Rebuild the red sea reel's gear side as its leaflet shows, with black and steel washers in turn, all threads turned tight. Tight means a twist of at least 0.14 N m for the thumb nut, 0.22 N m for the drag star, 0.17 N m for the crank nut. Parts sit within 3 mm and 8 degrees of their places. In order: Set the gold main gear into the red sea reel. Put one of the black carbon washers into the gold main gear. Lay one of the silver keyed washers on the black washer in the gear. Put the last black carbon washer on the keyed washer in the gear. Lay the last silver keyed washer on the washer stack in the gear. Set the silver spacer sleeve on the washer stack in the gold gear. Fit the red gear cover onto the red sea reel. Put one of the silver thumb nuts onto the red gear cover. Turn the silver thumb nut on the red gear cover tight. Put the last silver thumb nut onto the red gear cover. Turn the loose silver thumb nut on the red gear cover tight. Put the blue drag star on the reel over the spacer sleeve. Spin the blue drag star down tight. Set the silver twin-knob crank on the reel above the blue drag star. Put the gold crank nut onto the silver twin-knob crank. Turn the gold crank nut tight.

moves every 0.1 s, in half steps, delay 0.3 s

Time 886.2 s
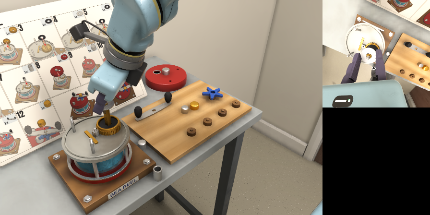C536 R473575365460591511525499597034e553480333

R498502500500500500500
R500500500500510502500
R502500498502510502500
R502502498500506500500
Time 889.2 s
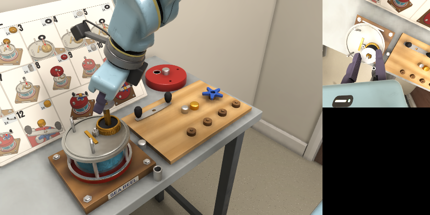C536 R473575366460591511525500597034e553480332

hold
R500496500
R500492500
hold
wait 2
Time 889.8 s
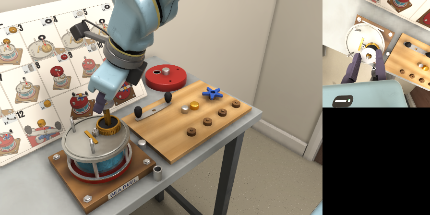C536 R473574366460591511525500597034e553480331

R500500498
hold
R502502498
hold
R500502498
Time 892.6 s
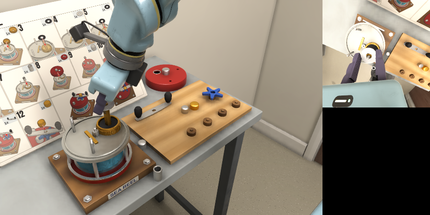C536 R473575365460591511525499597034e553480330

hold
R500502502500500500500
R500500500500508500500
R500498502500512500500
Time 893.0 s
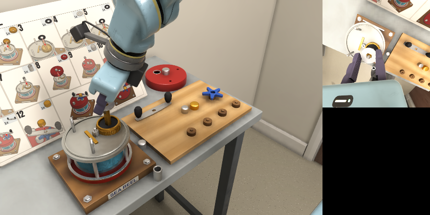C536 R473575365460591510522499598034e553480332

R498500500500506500500
R498500500500496500500
hold
R500502498
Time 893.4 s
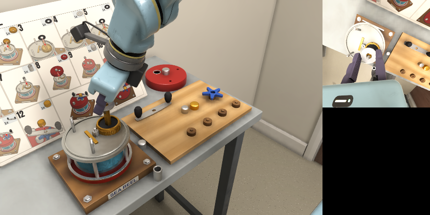C536 R473575365460591512527499596034e553480330

hold
hold
hold
hold
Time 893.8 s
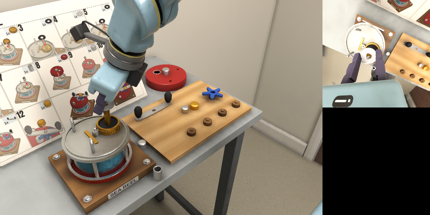C536 R473575365460591511525499597034e553480331

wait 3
R500504500
R500508500
R500512500
R500512500
R498512500
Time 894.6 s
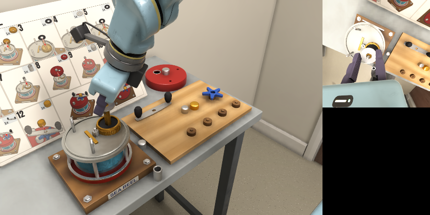C536 R473576365460591511525499597034e552481331

R498512500
R500512500
R500510500
R500510500
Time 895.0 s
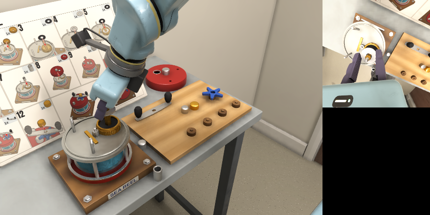C536 R473579365460591511525499597034e551482332

R500512500
R500512500
R500512500
R500512500
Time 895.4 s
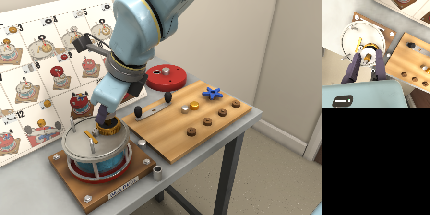C536 R473581365460591511525499597034e550482332

R500510500
hold
hold
R500500500500500500510
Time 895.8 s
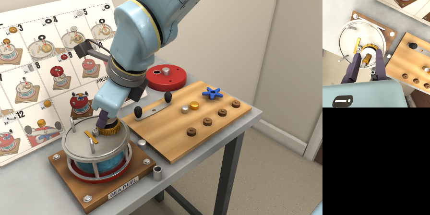C536 R473584365460591511525499597034e549483333

R500500500500498500509
hold
R500500500500500500500
hold
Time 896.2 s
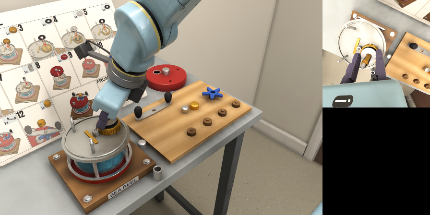C536 R473584365460591511524499597043e549483333

R500494502
R501488504
R502480500500492502500
R507478493501482504486
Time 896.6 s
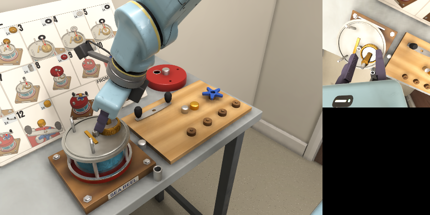C536 R473583365460591511524499597043e549483333

R514486486501468508500
R517498479500456512500e535486557
R519506479500452512500e532494564
R518508475498450512500e531500570
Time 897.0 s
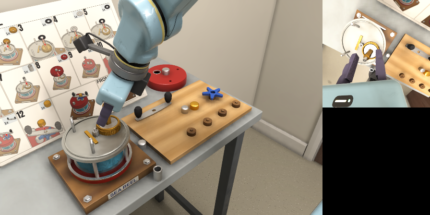C536 R475579364456590506511499599031e554480338

R519508477498450512500e528504569
R520508475496446513500e527510575
R522508472494444513500
R524508474492442513500
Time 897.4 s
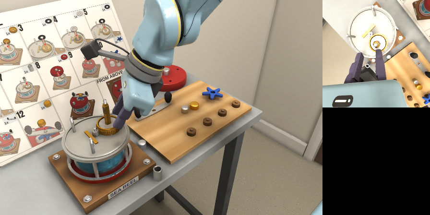C536 R479581359449585487474499597029e561480352

R526512472492438511500
R526514472490438512500
R524514474489440510500
R525514478489442508500
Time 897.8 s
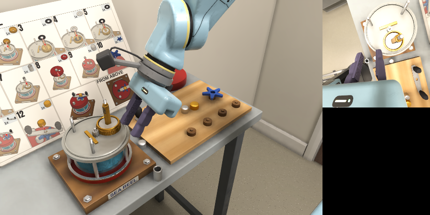C536 R484583353452579461436500577029e565484368

R523516478487442506500
R522518483487442506500
R522518485486444504500
R518520487486446502500
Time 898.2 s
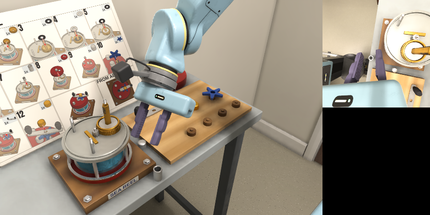C536 R489585347470571437409500542029e563492379

R515522490488450502500
R511526492490460500500
R507534495494474499500e473548520
R502540500498488500500
